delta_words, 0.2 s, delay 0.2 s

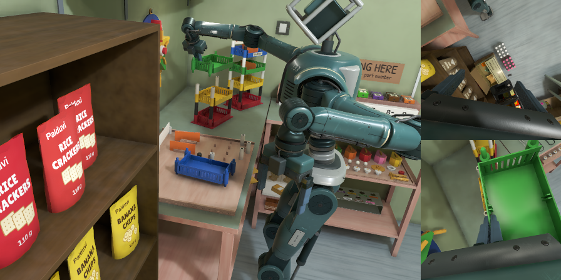R -28 403 1795, 27 86 44, 85 0 -52, 2. L 198 468 713, -1 100 1, 64 1 -77, 110. Base. Camera 1580, 3 42 91, 100 -7 0

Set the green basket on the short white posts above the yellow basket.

R right 1 away 1 tipaway 0 close 2 L up 2 away 1 tipaway 0 B501459499
